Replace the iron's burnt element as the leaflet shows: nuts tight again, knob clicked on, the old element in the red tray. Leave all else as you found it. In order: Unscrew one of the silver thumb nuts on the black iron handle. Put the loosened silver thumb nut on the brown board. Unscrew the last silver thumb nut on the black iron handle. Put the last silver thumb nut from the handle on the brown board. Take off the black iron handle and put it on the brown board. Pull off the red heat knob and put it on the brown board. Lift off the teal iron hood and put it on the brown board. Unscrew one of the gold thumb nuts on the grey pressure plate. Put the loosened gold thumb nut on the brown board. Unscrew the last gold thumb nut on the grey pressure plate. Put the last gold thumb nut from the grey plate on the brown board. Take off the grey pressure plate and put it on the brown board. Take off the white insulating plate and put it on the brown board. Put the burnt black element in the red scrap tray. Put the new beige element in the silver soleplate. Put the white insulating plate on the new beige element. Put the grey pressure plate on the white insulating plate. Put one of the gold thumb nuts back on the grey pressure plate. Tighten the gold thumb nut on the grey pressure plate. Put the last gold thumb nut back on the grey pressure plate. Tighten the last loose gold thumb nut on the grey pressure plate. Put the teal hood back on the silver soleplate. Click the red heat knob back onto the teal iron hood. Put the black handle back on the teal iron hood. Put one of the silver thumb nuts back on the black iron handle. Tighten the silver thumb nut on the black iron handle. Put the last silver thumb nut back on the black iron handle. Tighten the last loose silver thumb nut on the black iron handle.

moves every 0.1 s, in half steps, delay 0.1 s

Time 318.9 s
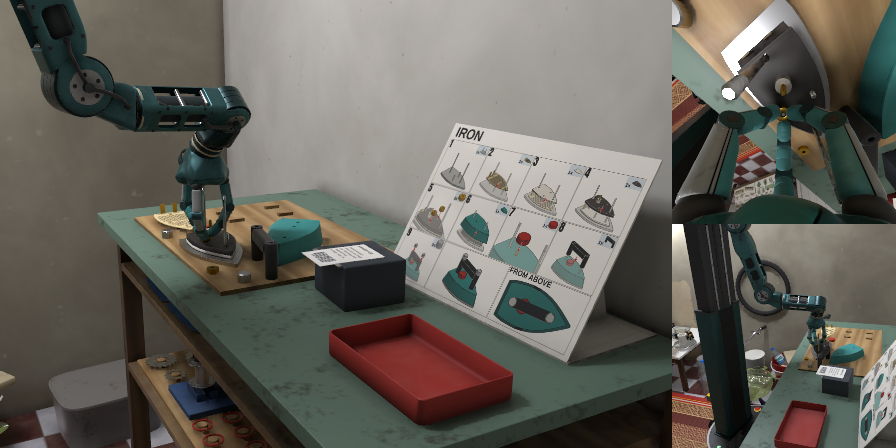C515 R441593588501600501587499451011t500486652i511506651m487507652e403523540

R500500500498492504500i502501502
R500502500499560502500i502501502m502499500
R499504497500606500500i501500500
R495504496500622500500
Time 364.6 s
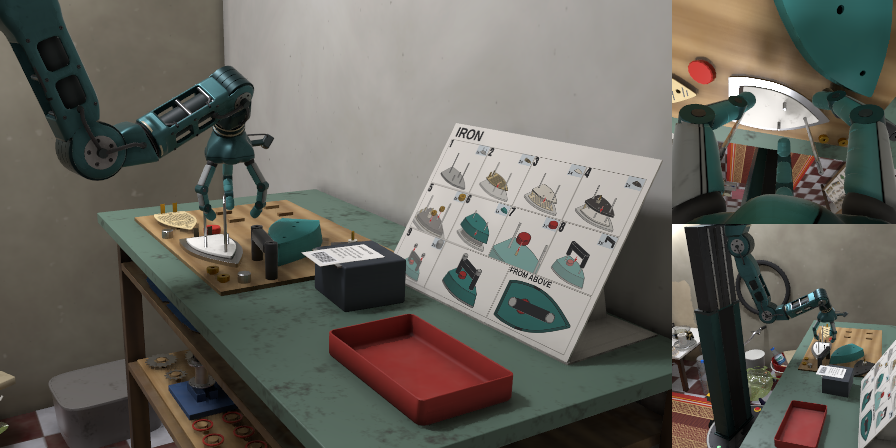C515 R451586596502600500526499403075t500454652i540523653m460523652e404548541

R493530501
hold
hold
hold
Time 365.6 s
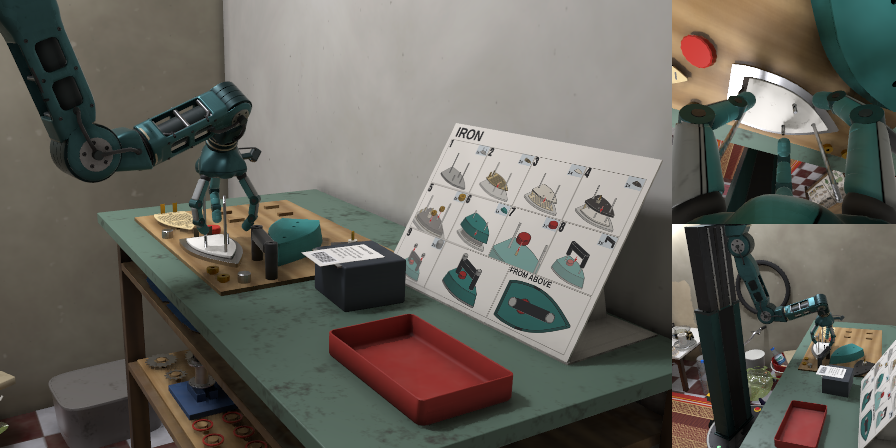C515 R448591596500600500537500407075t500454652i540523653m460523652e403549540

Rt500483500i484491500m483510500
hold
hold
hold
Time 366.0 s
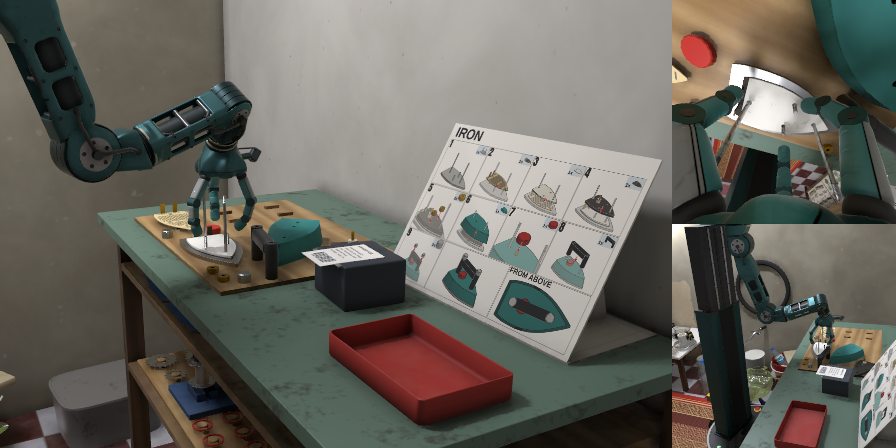C515 R448591596500600500537500407087t500438653i526515653m445532653e403549540

Rt500499500
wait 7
R503524499
R503542499
R503546499
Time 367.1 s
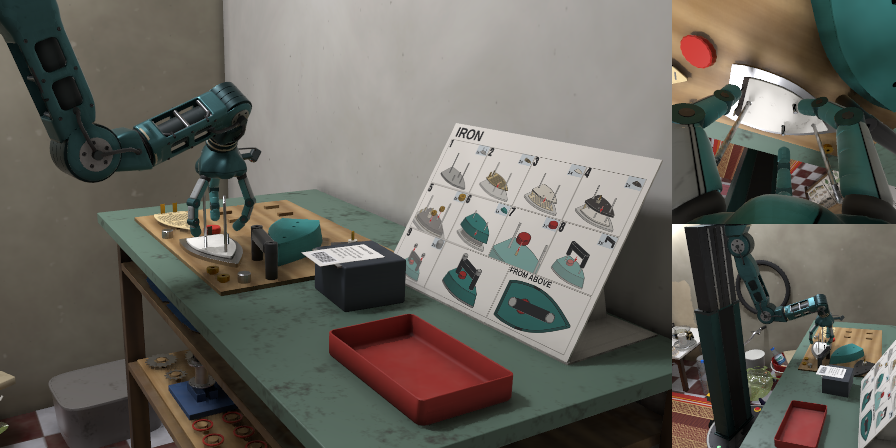C515 R448593596500600500537500407088t500437653i524514652m444533652e403549540

R502534501
R502522501
hold
hold
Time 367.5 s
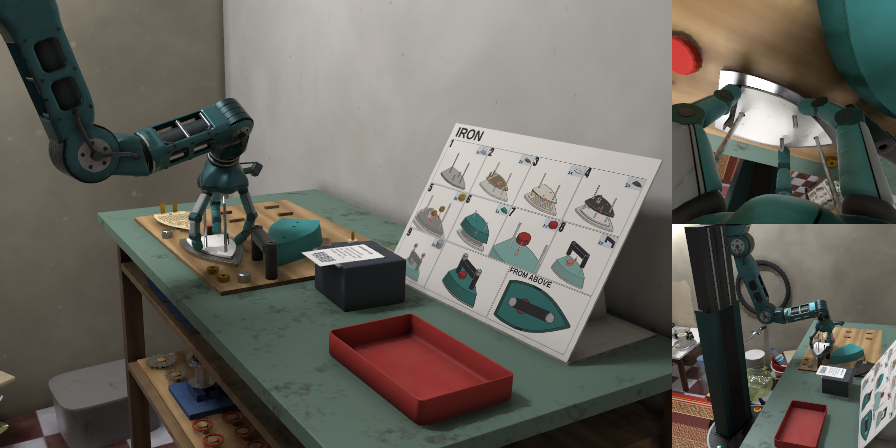C515 R448599596500600500537500407088t500437652i524514652m443533652e403549540

hold
Rt500504500i496497500m505497500
R500506500
Rt500505500i499499499m501499500
Rt500508500i495497498m505497501
Rt500509500i493496497m508496501
hold
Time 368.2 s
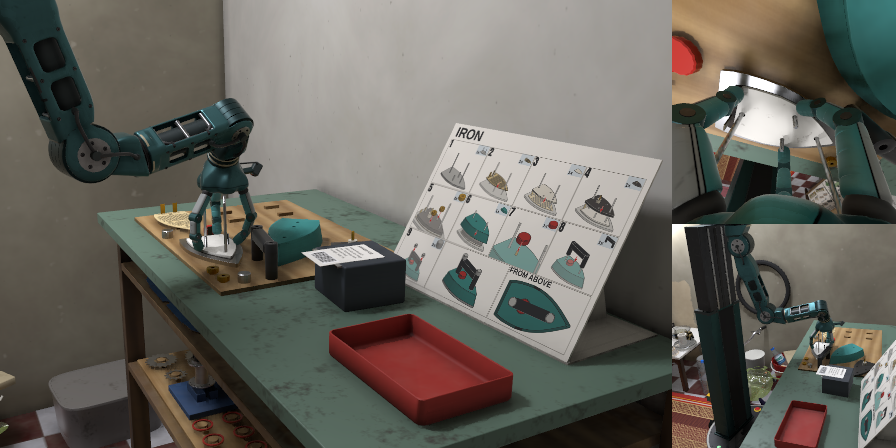C515 R448599596500600500537500407081t500441652i522512652m446531652e403549540

Rt500507500i492495497m509495500
Rt500506500i491495496m509495500
Rt500507500i490495496m509495500
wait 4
R499508502501498498500
hold
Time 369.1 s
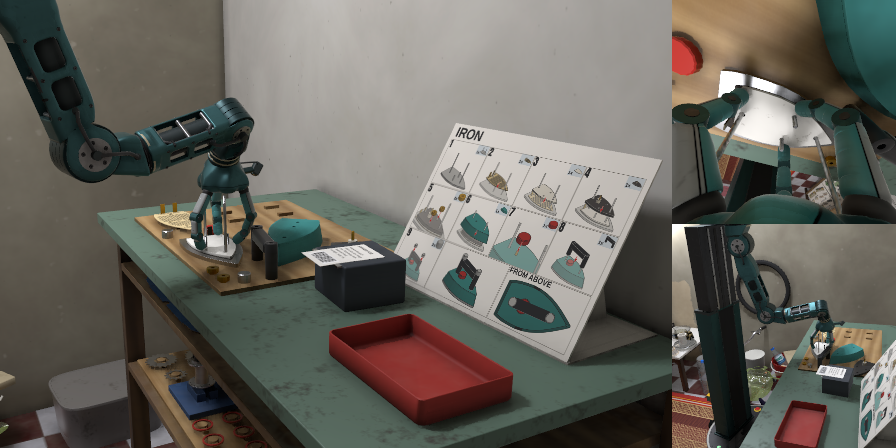C515 R448598596499600500537500407075t500446652i521512652m449530652e403549540

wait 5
R499508502500498500500
R501508503
hold
hold
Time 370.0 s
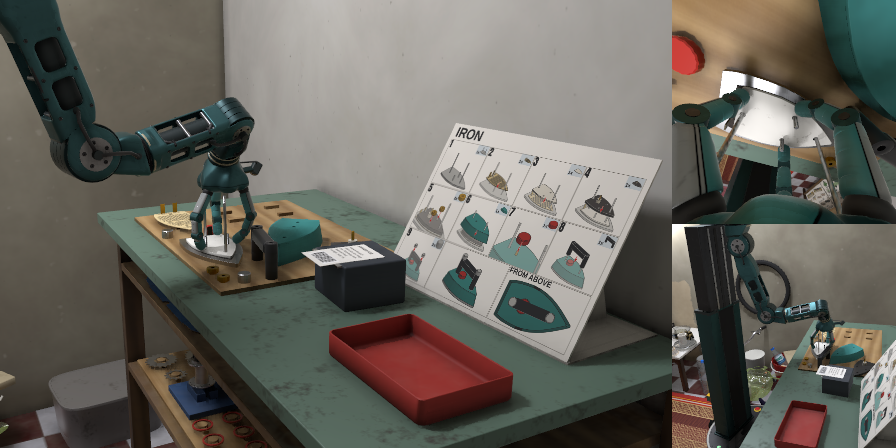C515 R448598597500600500538500408075t500447653i520512652m448530652e403549540

hold
hold
hold
R502508501
hold
R504508502
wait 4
R502506501
R503500499
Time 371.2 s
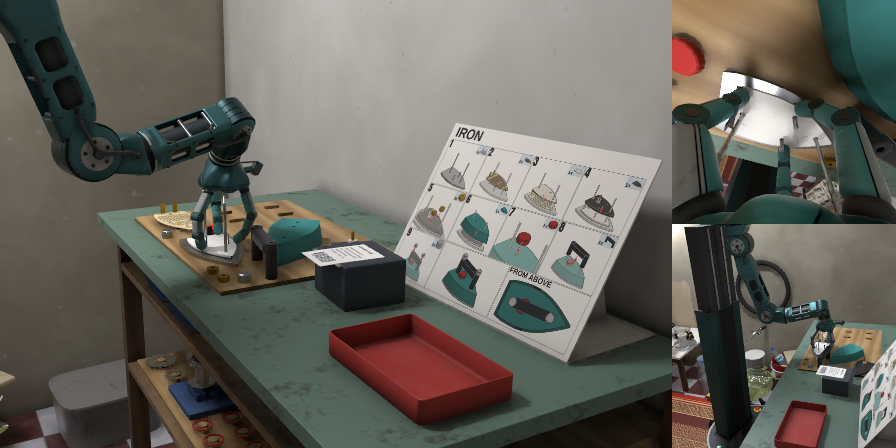C515 R449598597500600500538500408075t500447653i520512652m448530652e404548541

R503490499
R502480501
R502466501
R500456500500498500500
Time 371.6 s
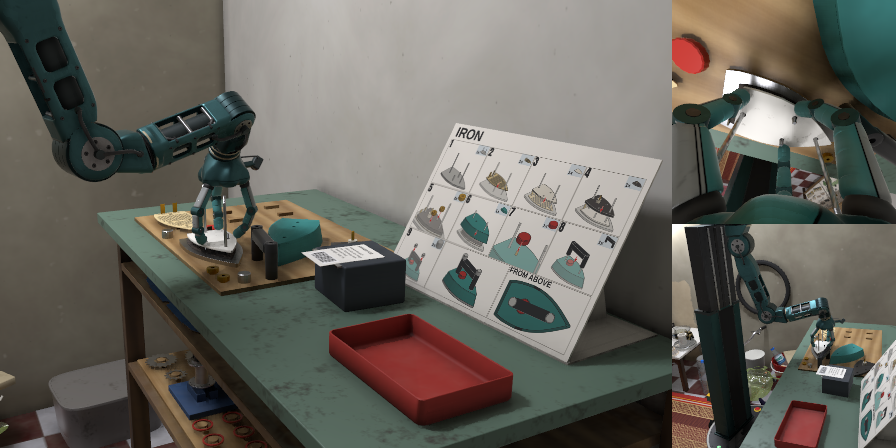C515 R449595597500600500538500408074t500447653i520512652m448530652e404548541

R500452500
R502452501
R502452501
R500452500
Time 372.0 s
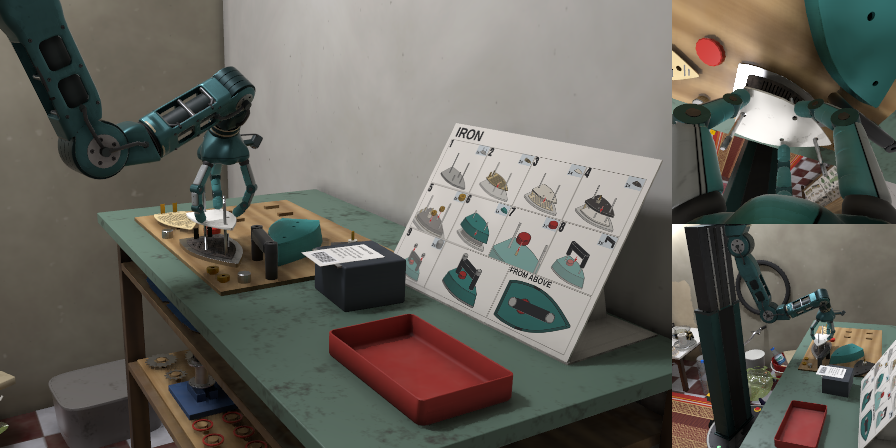C515 R449584597500600500539500408074t500447653i520512652m448530652e406548542

R500452500
R500454500
R502458501
R500464500
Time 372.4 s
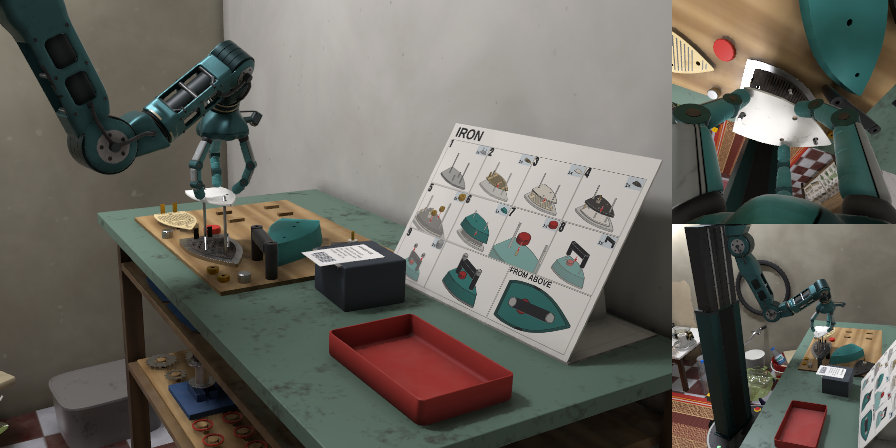C515 R449573597500600500539500408074t500447653i520512652m448530652e409546544

R500480500
R500496500
hold
hold
hold
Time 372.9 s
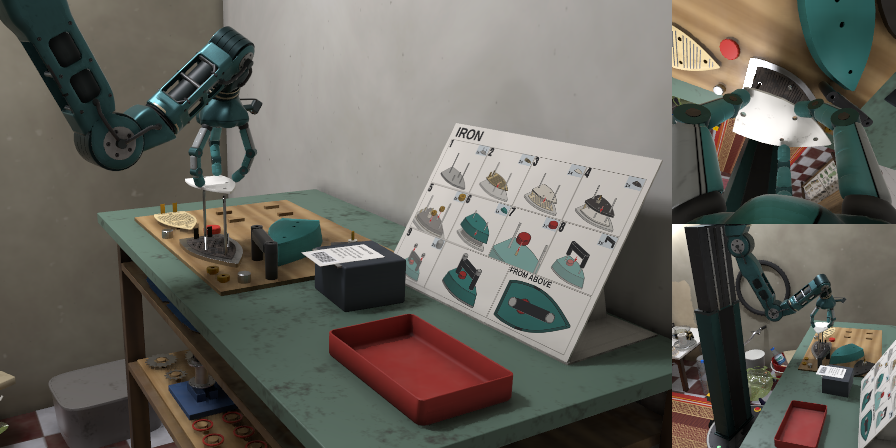C515 R449568597500600500539500408074t500447653i520512652m448530652e411545546

R501494507
R506484516
R512488532
R517500545
R520512557
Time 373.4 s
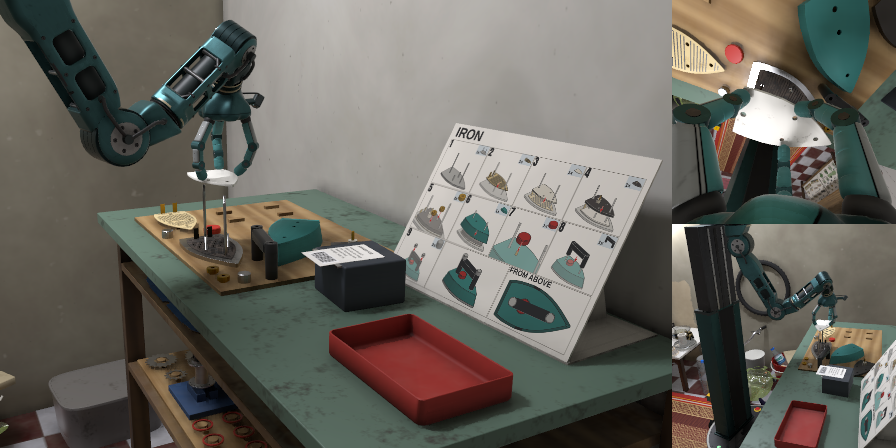C515 R450565600500600500539500408074t500447653i520512652m448530652e414543549

R523520563
R523526563
R521528560
R519530555
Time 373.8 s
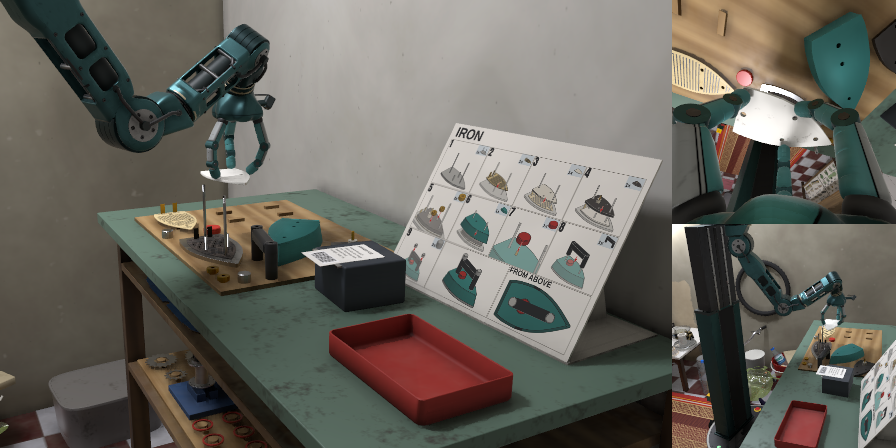C515 R455568613499600499539500408074t500447653i520512652m448530652e418539556

R517534549
R515540544
R515546540
R512550532502500501500
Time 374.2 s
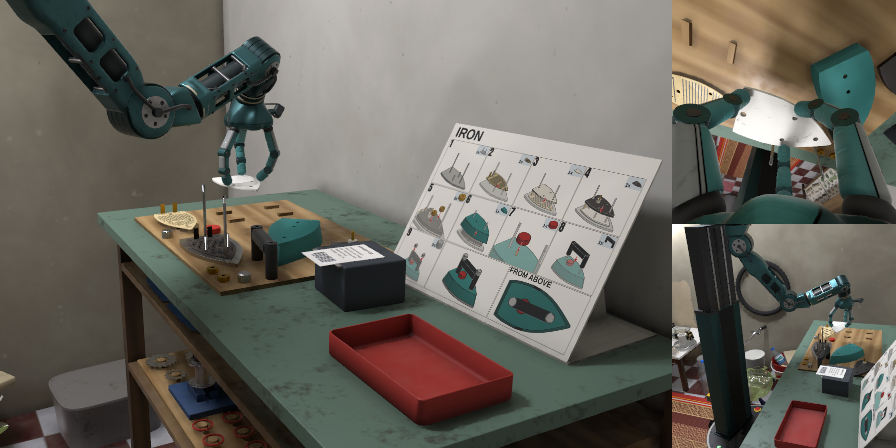C515 R458574623499600499539500408074t500447653i520512652m448530652e421534562

R508554526
R507556518
R505556513
R503554508
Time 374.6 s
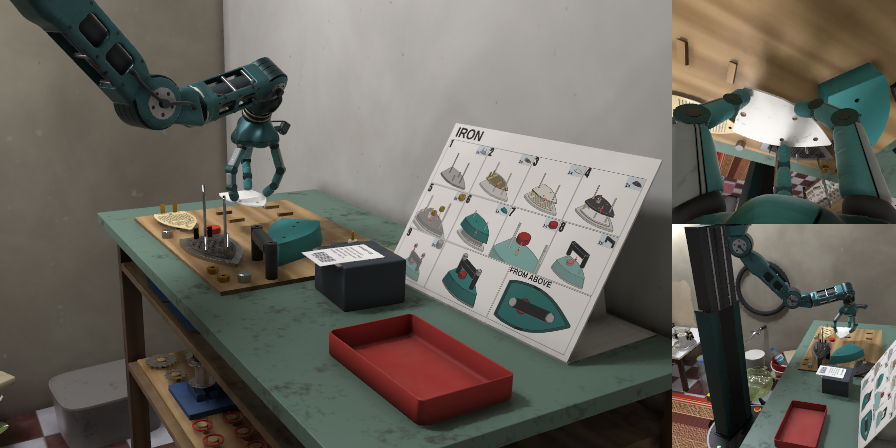C515 R461584629499600500539500408074t500447653i520512652m448530652e423531565

R500554504
R500554500
R500552500
R502544501
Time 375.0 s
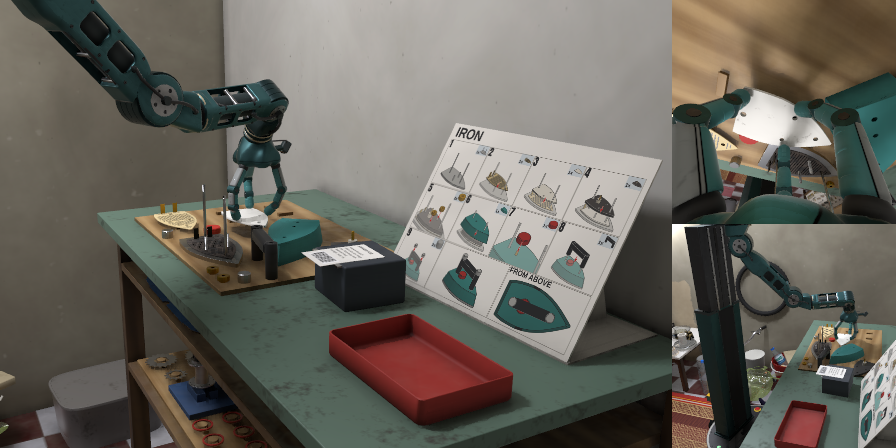C515 R461595630499600500539500408074t500447653i520512652m448530652e423530567

R500536500500498500500
R500524500
hold
hold
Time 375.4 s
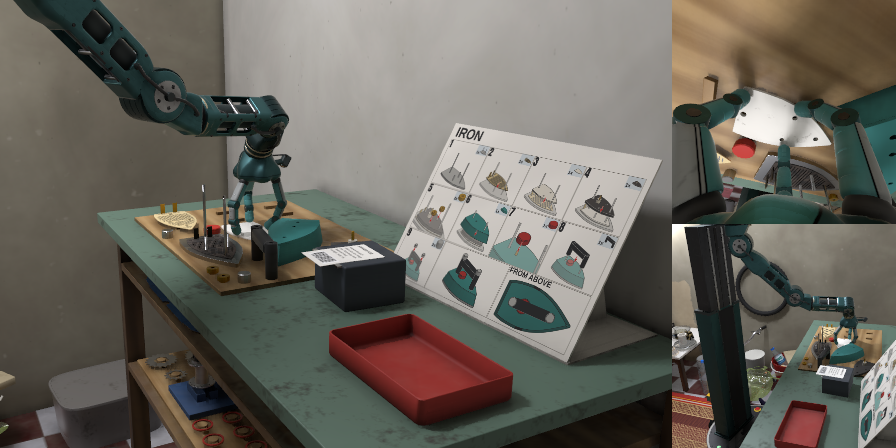C515 R461601630499600500540500408074t500447653i520512652m448530652e424529568

hold
Rt500503500i495497498m509495501
Rt500497500i512507502m504498501
Rt500489500i530518502m497501500
Rt500487500i536521501m494503500
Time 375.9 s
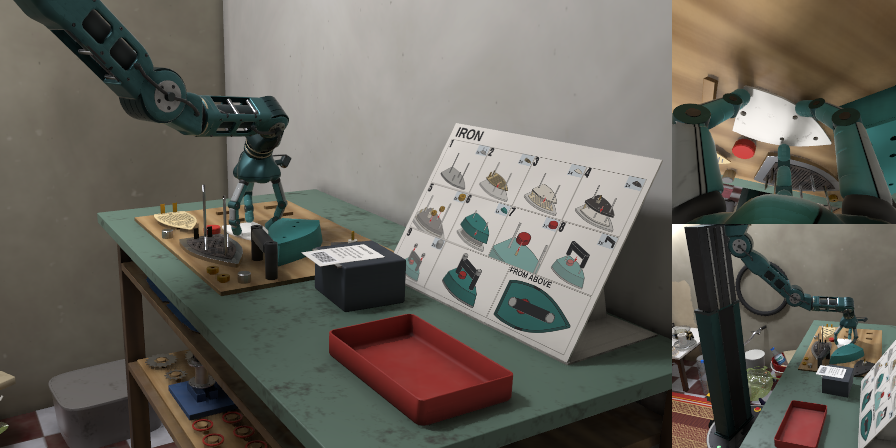C515 R461601630499600500540500408077t500446653i525514653m449529653e424529568

Rt500490500i527515499m492504499
Rm496502500
hold
hold
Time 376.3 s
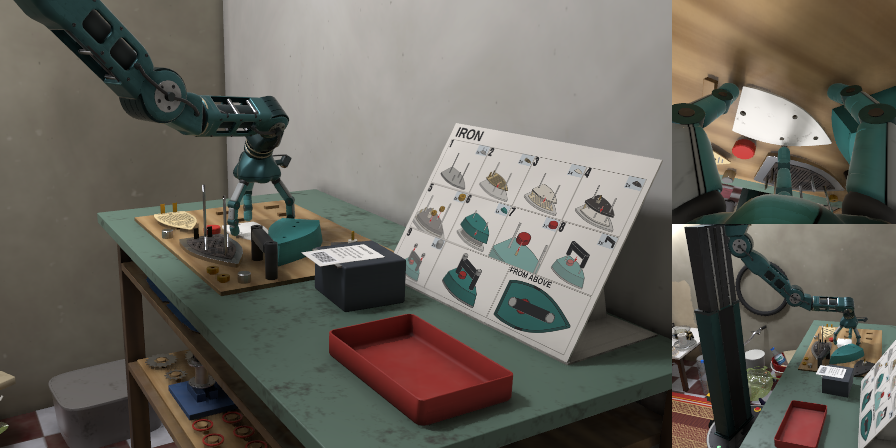C515 R461601630499600500540500408115t500434653i557533653m442533653e424529568

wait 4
R500500500
R500488500
R501486498
R501494498
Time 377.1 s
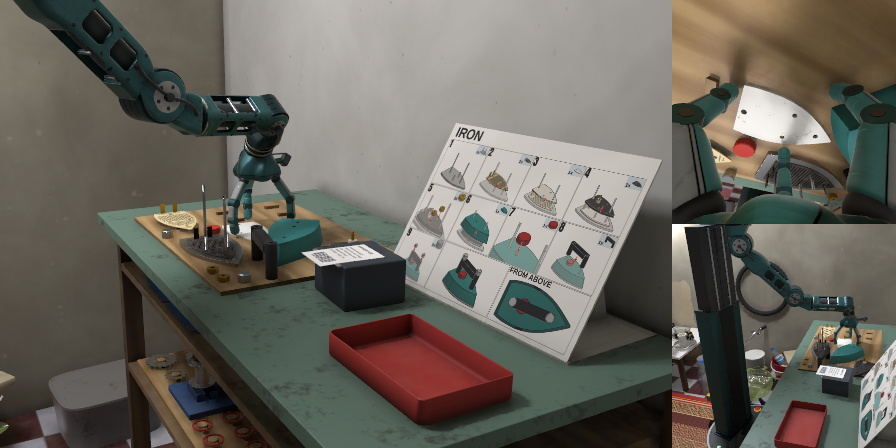C515 R461599630499600500540500408116t500434653i557533653m442533653e424529567

hold
hold
R495472496t500505500i499499500m501499500
R487438490499504502500t500510500i494496500m506497500
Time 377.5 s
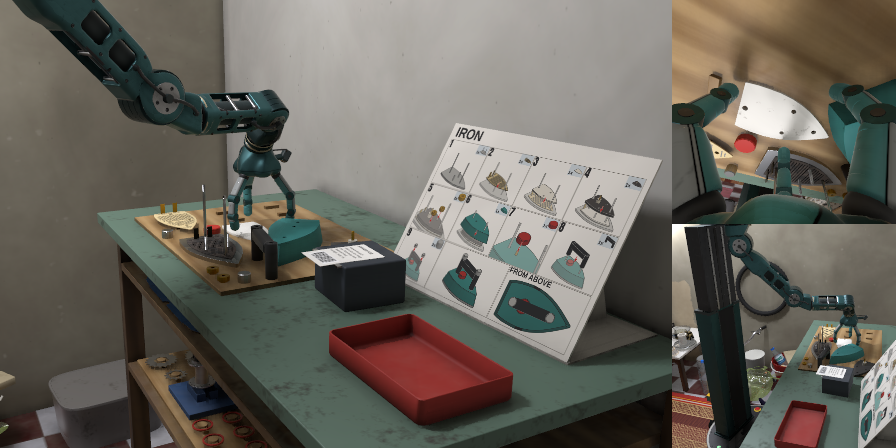C515 R461598630499600500540500408116t500434653i557533653m442533653e424530567

R475422478496518505500t500513500i491495500m509495500
R464428467489534510500t500508500i491495500m509495500
R455438458484546512500t500504500i491495500m509495500
R450448454483552514500t500502500i490494500m510495500
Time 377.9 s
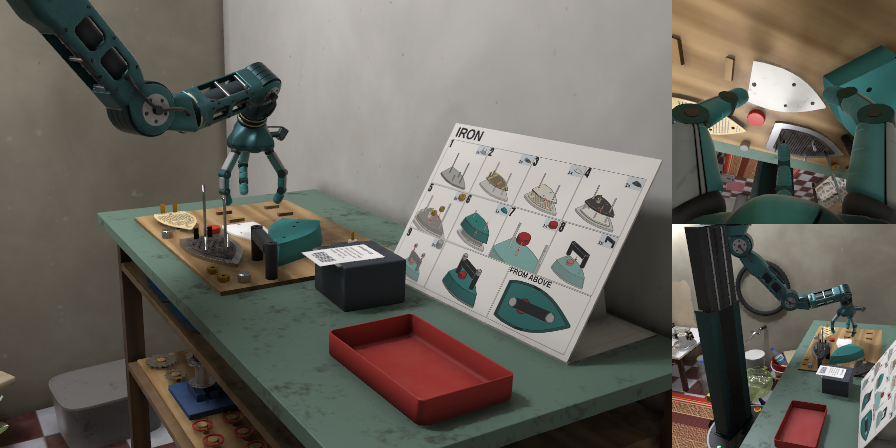C515 R457583626495600497529499404095t500446653i549528653m450529653e419535563

R446456450482552516500t500504500i490494500m510494500
R445462447482550516500t500506500i490494500m510494500
R448476450484540512500t500510500i489494500m511494500
R457490459490530509500t500512500i489494500m511494500
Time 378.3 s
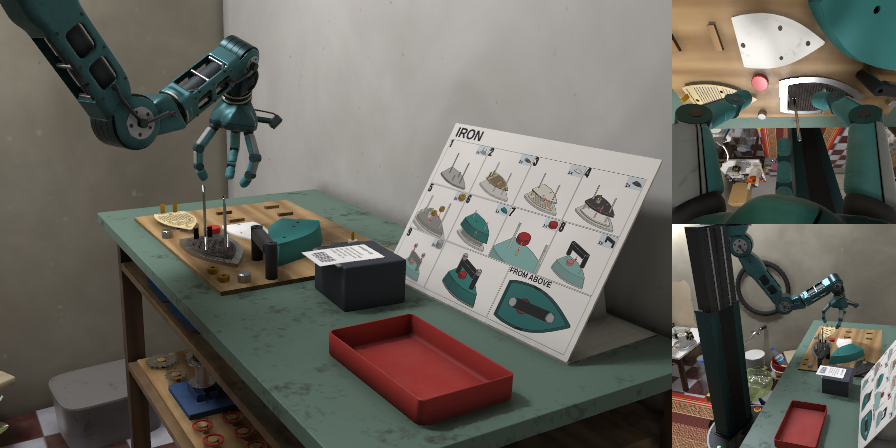C515 R446572616483598490494489401075t500450653i538522653m461522653e414540559

R474500475493516506500t500512500i489493500m511493500
R489504491t500513500i489493500m512493500
Rt500513499i488493499m512493499
R502506501t500513499i488493499m512493499
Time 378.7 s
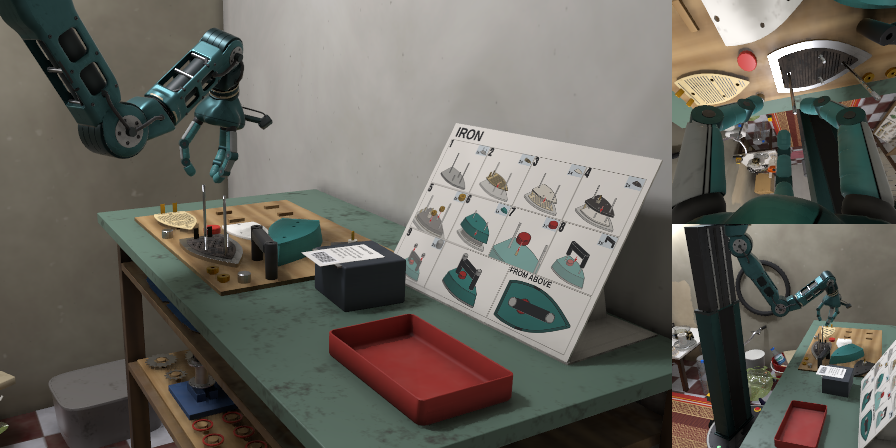C515 R439570610478597488481483403045t500465653i525514653m475515653e410542556

Rt500513500i495497500m505497500
Rt500511500i496497500m505497500
Rt500504498i493496497m507496497
Rt500515492i476486486m524486486
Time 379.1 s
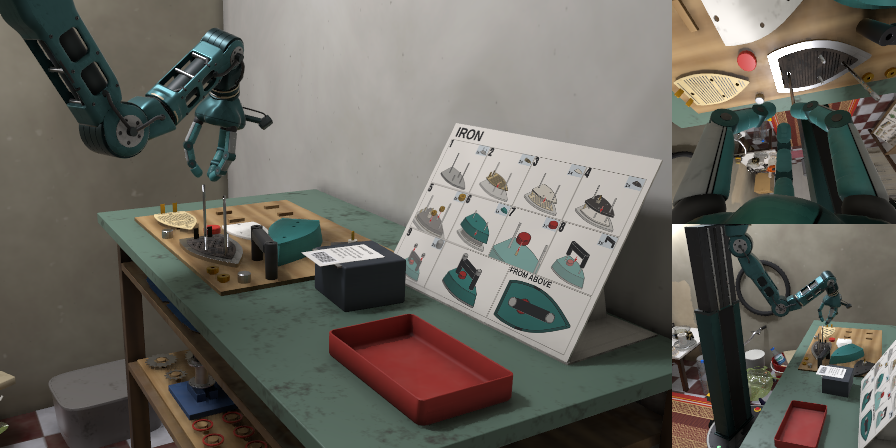C515 R439570610477597487481483403019t500482653i515509653m484509653e411542556

Rt500504498i495497497m505497497
Rt500512495i488493492m512493492
Rt500494504i507504504m493504504
Rt500498501i498499500m502499500
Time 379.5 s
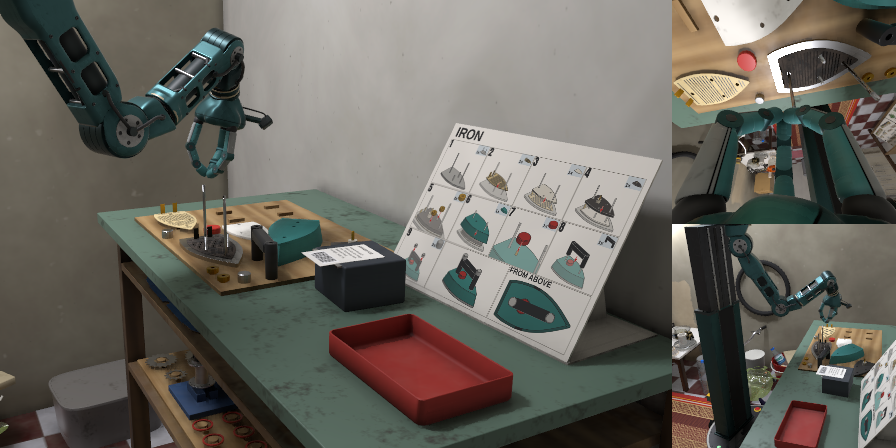C515 R440570610477597487481483403000t500490648i506504648m493504648e411542556

Rt500494504i507504504m494504504
hold
Rt500498502
R500510500
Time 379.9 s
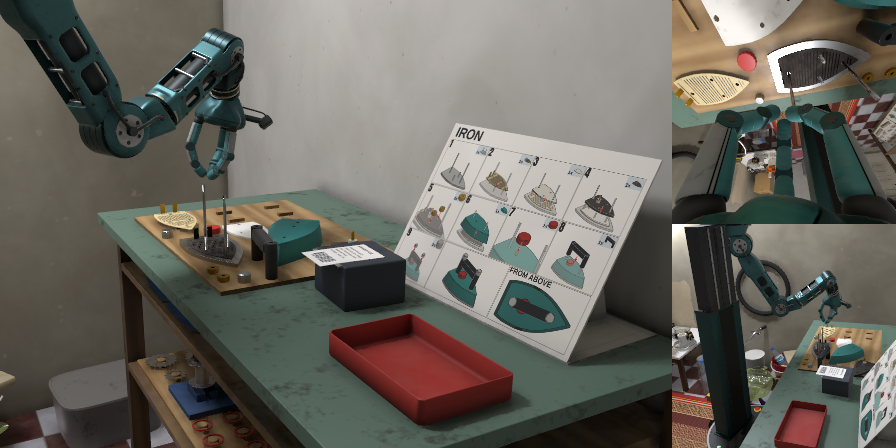C515 R439570610477597487481483403010t500485652i511506652m489506652e411542556

R498534499500502500500
R498564499
R496588498
R498596499
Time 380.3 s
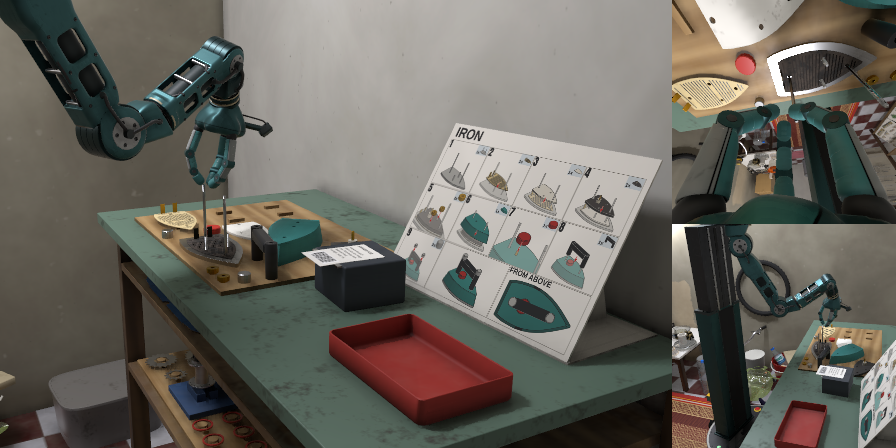C515 R439575610477597487480483404013t500485653i513508653m487507653e409543554

R500588500
R500576500
R500560500
R499546497
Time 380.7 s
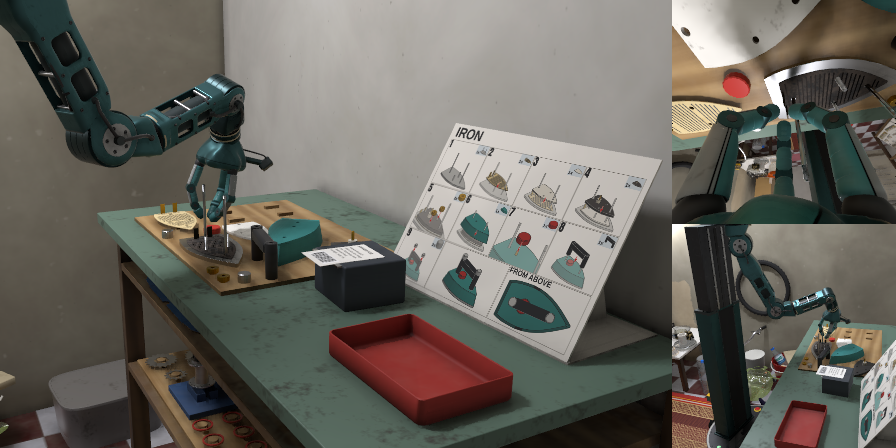C515 R439592610477596487480482404013t500485653i513508653m487507653e406545551

R500526500
hold
R500506500
hold
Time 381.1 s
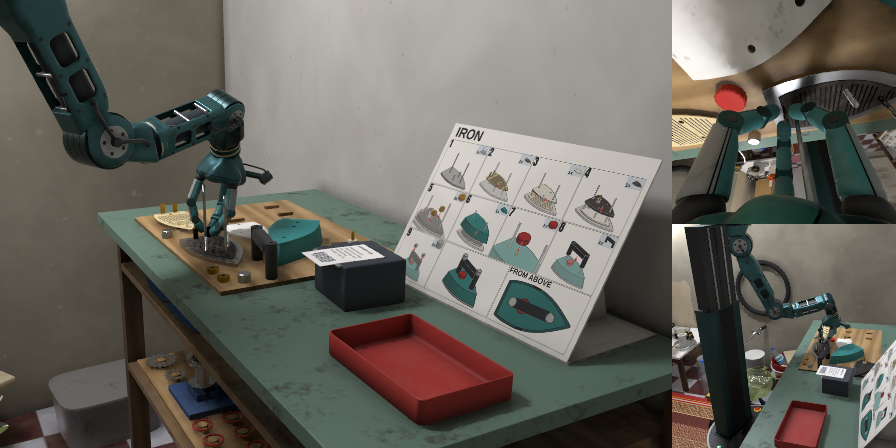C515 R439597610477597488480483403013t500485653i513508653m487507653e406545550

Rt500503500i498499500m502499500
Rt500506500i495497500m505497500
R500506500
Rt500506500i495497500m505497500
Rt500506500i495497500m505497500
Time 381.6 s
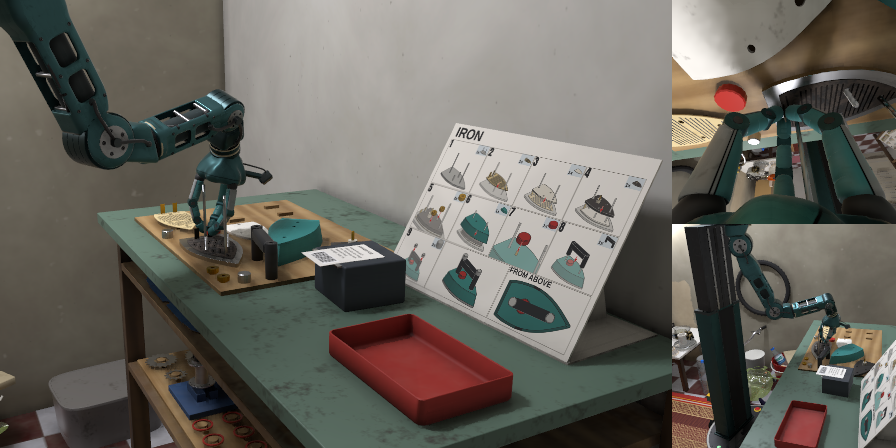C515 R439597610477597488480483404004t500490653i509505653m491505653e406546550

Rt500504498i494497497m506497497
Rt500513491i482489486m518489486
Rt500522484i471483475m529483475
Rt500526481i468481470m532481470
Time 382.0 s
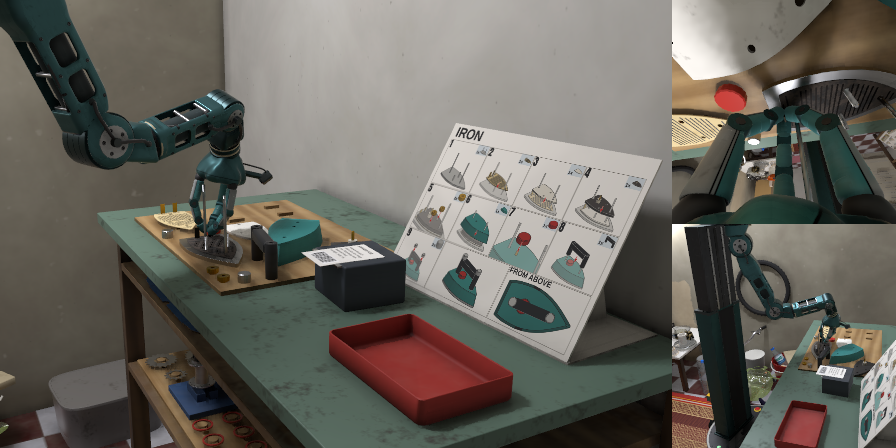C515 R439597610477597487480483404000t500493652i507504652m493504652e406546550

hold
hold
Ri469482472
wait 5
R502504501496500498500
R501504503492500494500
R499502502490500493500t500526481i467481469m532482469
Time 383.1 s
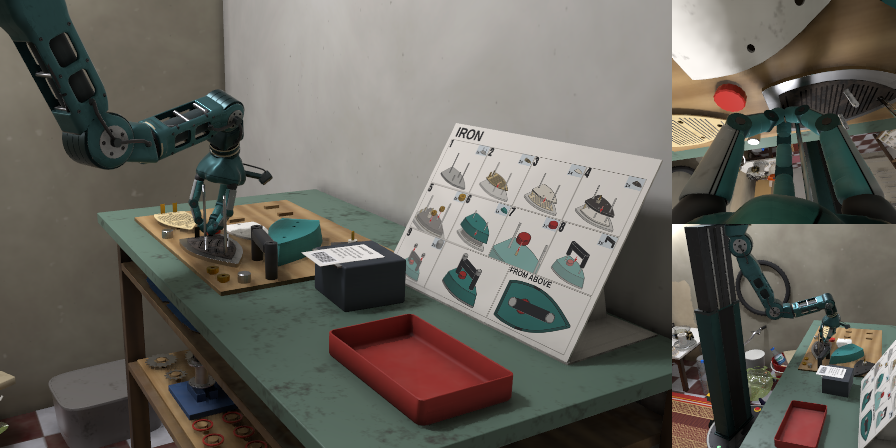C515 R439597610478597487480482404000t500494651i507504652m494503652e406545551

R499500502490500493500t500527480i466480467m533481467
R499498502487500494500
R499498502487500494500m533481468
R499492502
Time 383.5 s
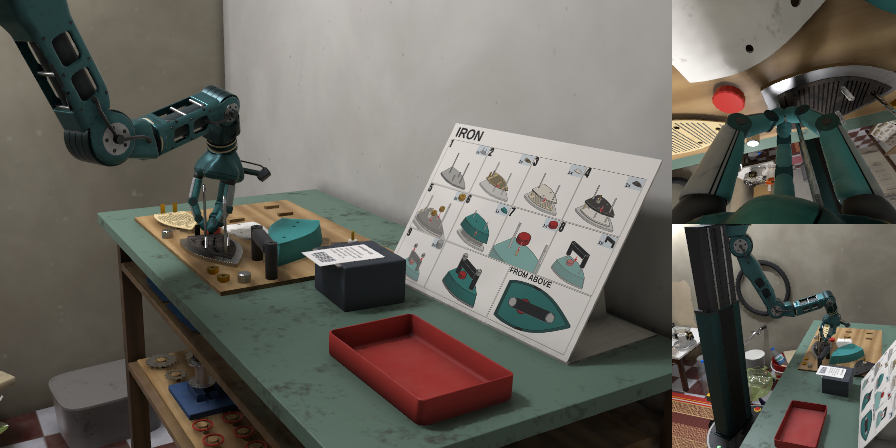C515 R439596610482596479479475405000t500494651i507504652m494503651e406544553

R500488500
R500484500
R500482500
R500468500
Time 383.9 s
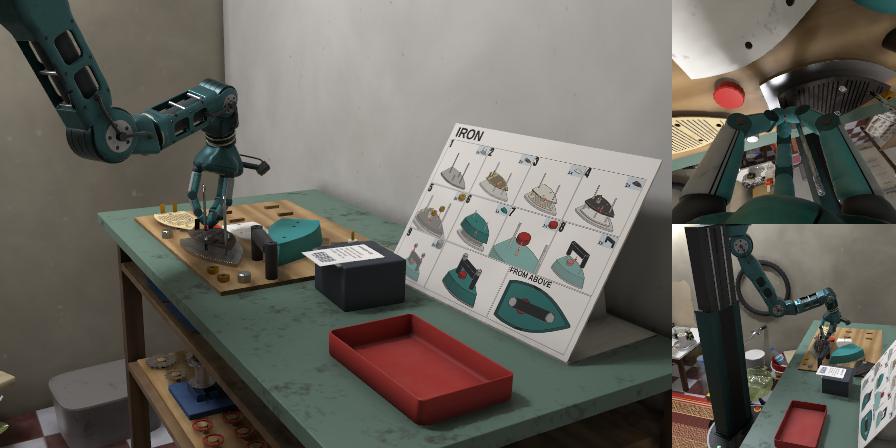C515 R439593610484596476479473406000t500494651i507504652m494503651e406544555

R500452500
R500438500
R500430500498500499500
R500426500
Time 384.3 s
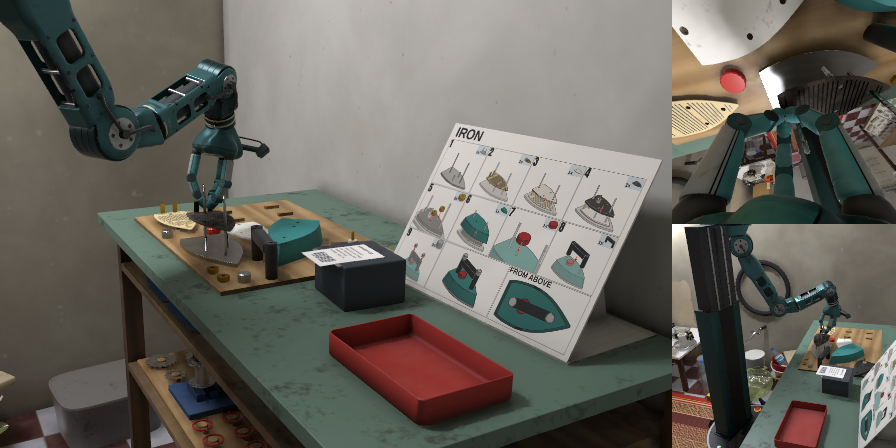C515 R439583610484596476479473406000t500494651i507504652m494503651e407543556

R500428500
R502440501
R500454500
R500476500
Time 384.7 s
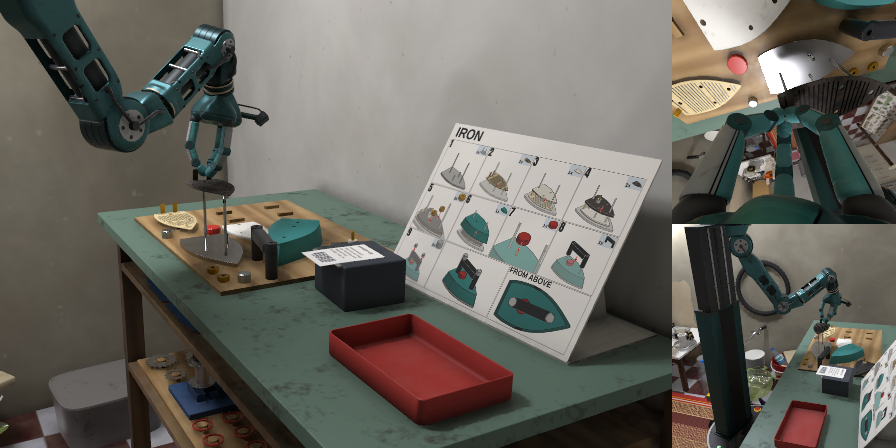C515 R439567610484596476479473406000t500494651i507504652m494503651e410540561

R500494500
Rt500525482i467481469m531483471
Rt500519487i473484477m526486479
Rt500518489i474485479m524487481
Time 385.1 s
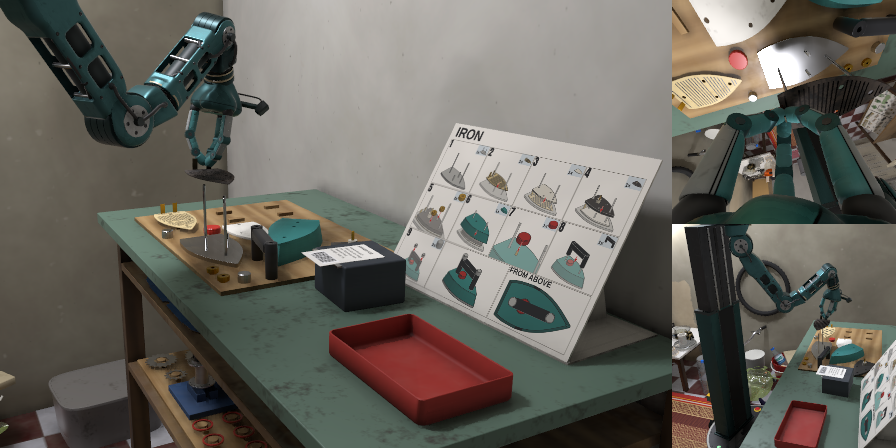C515 R439563610484596476479473406000t500494651i507504652m494503651e411539562

Rt500519488m524487480
Rm525487481
hold
R503504497
R534500489501502498500
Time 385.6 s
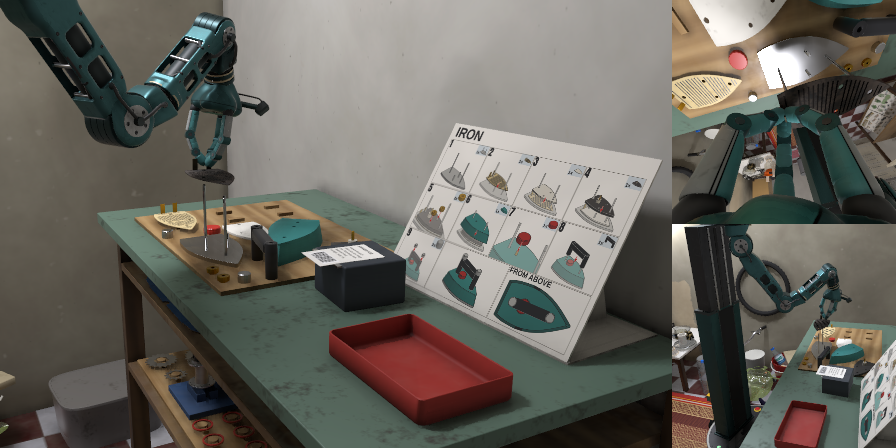C515 R439563610484596476479472406000t500493651i507504652m494503652e411539562

R570492476502504496500
R596488462503506497500
R604486452503506497500
R603486445502506495500
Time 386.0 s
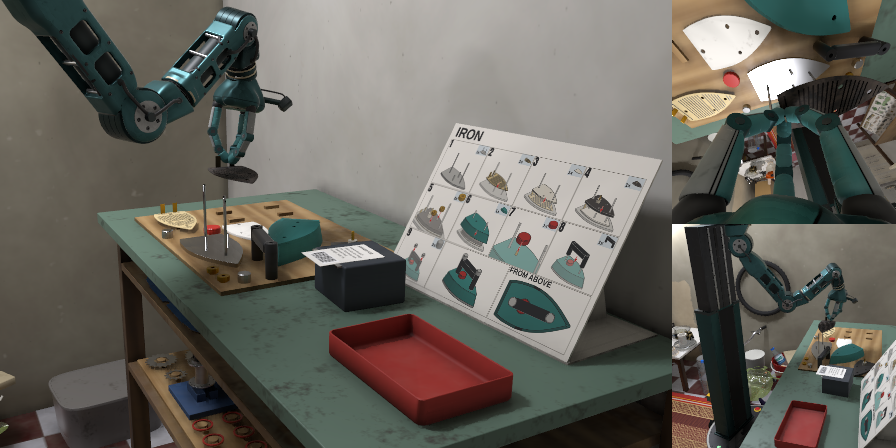C515 R454561604485596478475474407000t500493651i507504652m494503652e417537561

R599484441502508495500
R595484435502508495500m525487480
R592484431502506495500i474484478m525487480
R588484425501506494500i474484478m525487480
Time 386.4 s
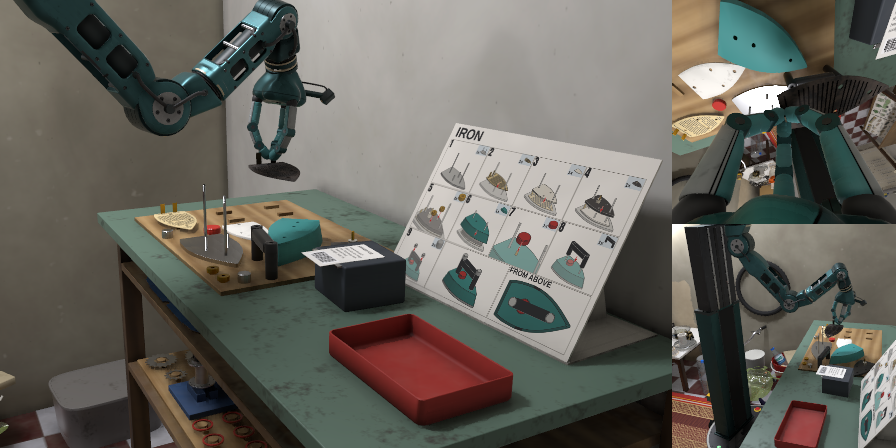C515 R474556592487597480469477408000t500493651i507504652m494503651e429533556

R585484422501506494500i474484478m525487480
R580482418501506494500
R575482415501506492500
R568482410501506492500
